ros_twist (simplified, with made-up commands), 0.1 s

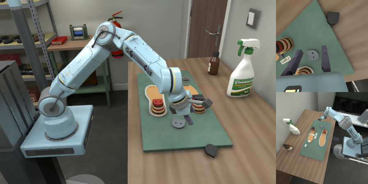R 645 -210 108, 45 -1 -90, -32 -94 -15, 55. Base. Camera 456 -762 584, 0 85 -52, 100 -3 -4

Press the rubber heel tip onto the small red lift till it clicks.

twist: {linear: {x: 0.100, y: -0.173, z: -0.088}, angular: {x: 0.24, y: 0.07, z: -0.38}}
gripper: {position: 0.055}
cmd_vel: {linear: {x: 0.000, y: 0.000}, angular: {z: 0.00}}
